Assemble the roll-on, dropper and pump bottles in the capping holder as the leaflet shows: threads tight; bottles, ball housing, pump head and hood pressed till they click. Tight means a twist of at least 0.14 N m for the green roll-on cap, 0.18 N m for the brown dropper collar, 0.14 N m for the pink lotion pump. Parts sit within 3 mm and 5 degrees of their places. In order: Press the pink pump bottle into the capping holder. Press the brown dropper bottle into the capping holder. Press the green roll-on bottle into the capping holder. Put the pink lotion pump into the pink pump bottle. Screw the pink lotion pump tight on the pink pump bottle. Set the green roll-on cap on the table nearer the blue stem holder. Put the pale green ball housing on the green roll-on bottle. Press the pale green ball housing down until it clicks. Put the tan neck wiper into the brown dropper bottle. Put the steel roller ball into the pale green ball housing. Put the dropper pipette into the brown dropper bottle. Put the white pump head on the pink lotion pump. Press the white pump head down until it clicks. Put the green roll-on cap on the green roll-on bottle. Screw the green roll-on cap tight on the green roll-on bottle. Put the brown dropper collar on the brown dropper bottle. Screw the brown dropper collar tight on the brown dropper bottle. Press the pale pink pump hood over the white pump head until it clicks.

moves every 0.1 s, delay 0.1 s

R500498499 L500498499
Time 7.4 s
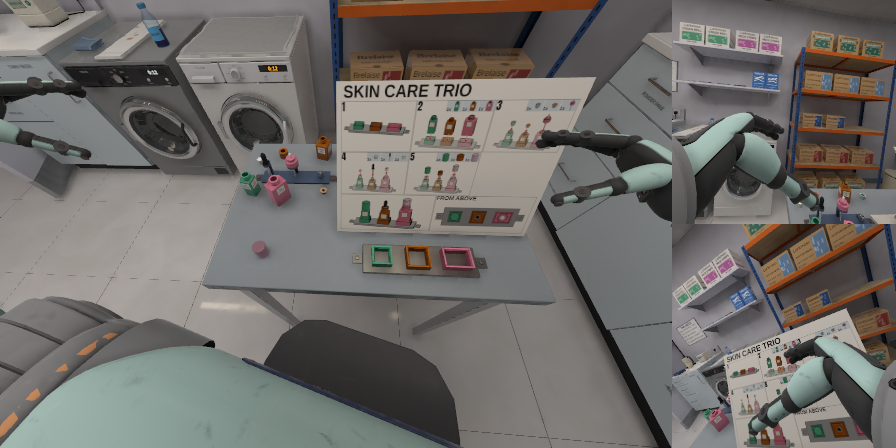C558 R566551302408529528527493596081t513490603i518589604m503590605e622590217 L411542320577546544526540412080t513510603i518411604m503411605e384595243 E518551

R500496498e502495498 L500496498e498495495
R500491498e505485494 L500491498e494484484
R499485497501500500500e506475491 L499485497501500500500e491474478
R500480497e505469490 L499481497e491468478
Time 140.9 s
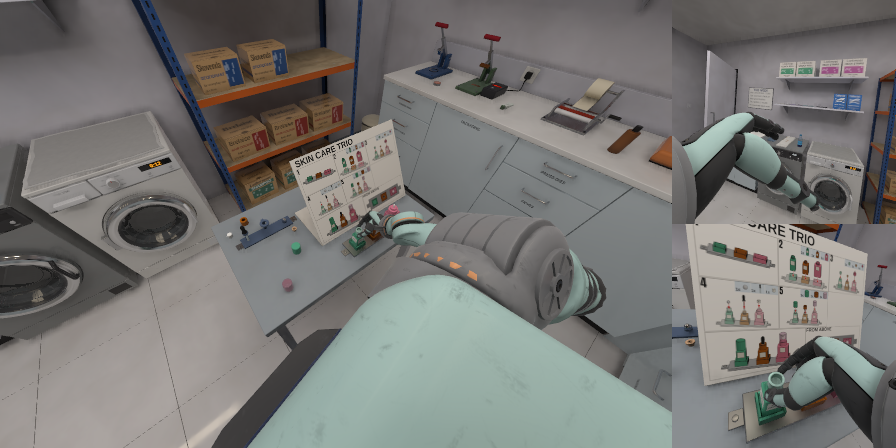C551 R521642359447584504508501600014t513520605i513558606m506536559e601592291 L372546194490546588591540489080t513510603i518411604m503411605e449573117 E451551

R499494501e503495504
R499492501
R499492501
R499494501
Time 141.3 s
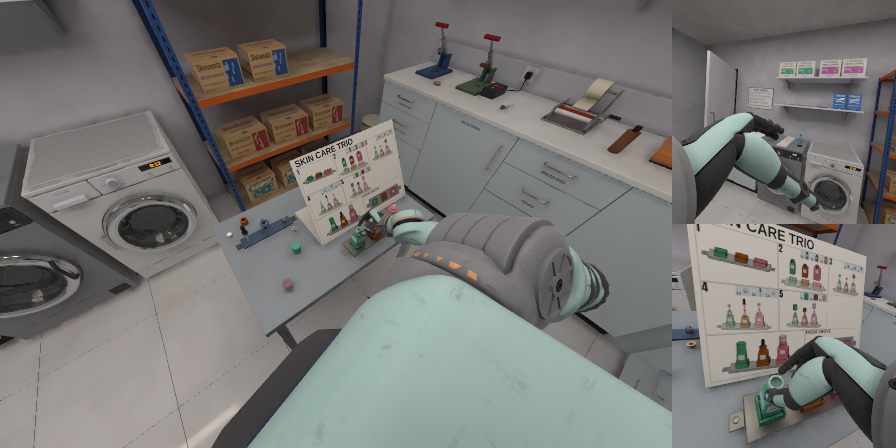C551 R520640359446584504508501600015t513520605i513559606m506537562e601590292 L372546194491546588591540489080t513510603i518411604m503411605e449572117 E451551

Rm499500501
hold
R500499500t500504500i500496500
Rt500506500i500494500
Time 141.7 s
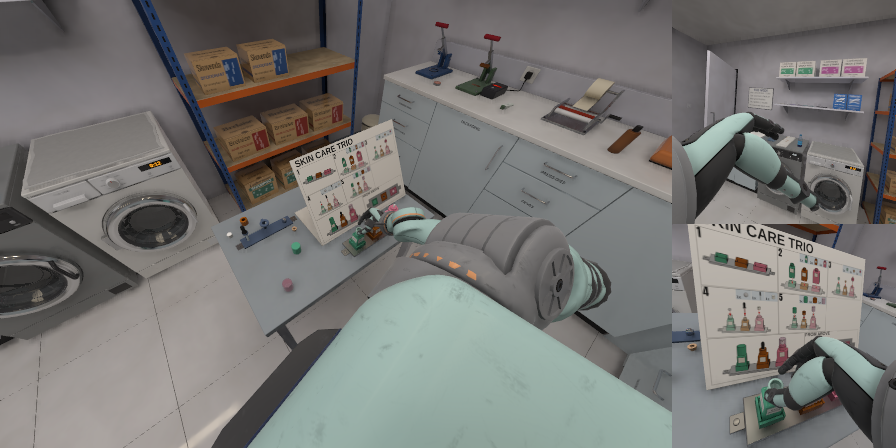C551 R520639359447584504508501600015t513520605i513559606m505537562e602590293 L372546194491546588591540489080t513510603i518411604m503411605e449572117 E451551

hold
Rt500505500i501494500
Rt500505500i501494500
Rt500505500i501494500
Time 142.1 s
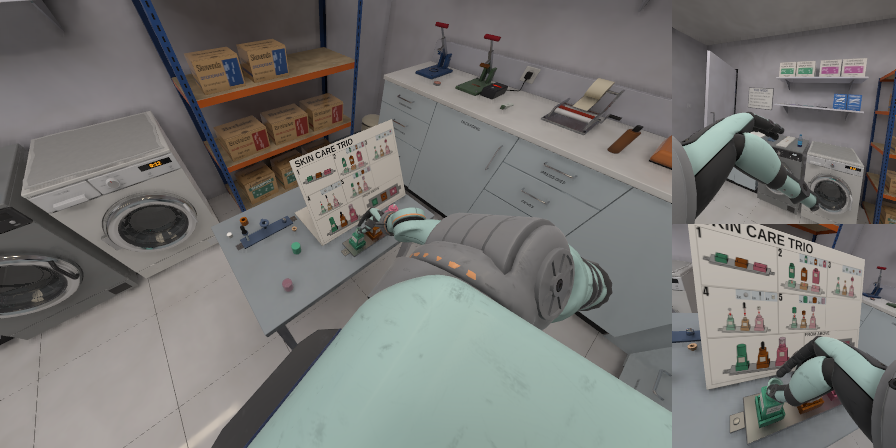C551 R520639359447584504508501600005t513526605i513552606m505537562e602589292 L372546194490546588591540489080t513510603i518411604m503411605e449572117 E451551

Rt500505500i501494500
Rt500505500i501494500
Rt500505499i501494499
Rt500503499i500496499
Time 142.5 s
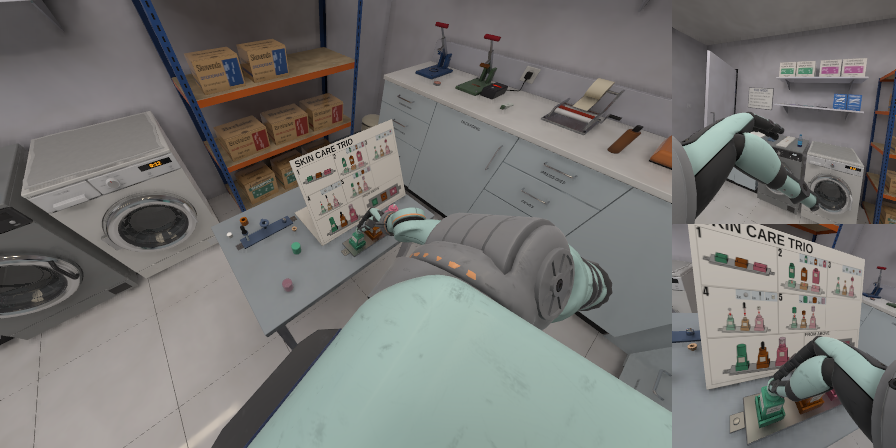C551 R520638359446584504508501600000t513531605i514546606m505537562e602589292 L372546194490546588591540489080t513510603i518411604m503411605e449572117 E451551

Rt500506498i500494498m500500499
R499501502t500508497i501492497m501500497
R499504501t500505499i501495499
R499505501t500504499m500500497
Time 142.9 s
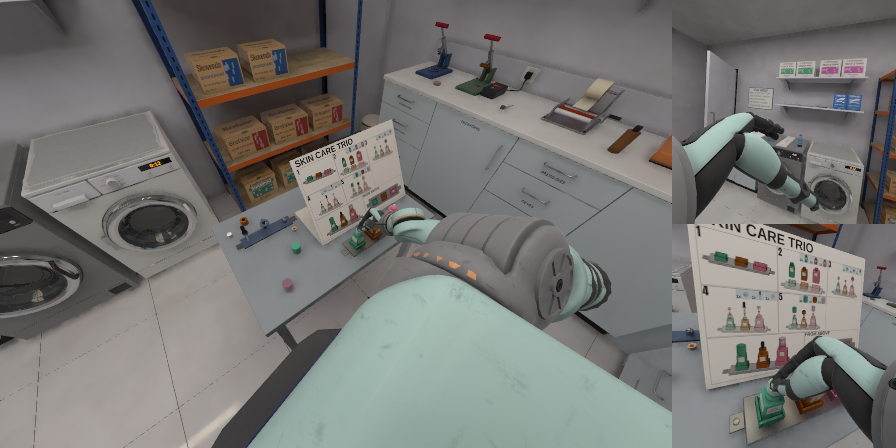C551 R520639359447584504508501600000t513534604i514542605m505537561e602590292 L372546194490546588591540489080t513510603i518411604m503411605e449572117 E451551

R500506501t501505499i501495498m500500497
R499508501t500507498i501492497
R499510501m500500497
R499513501
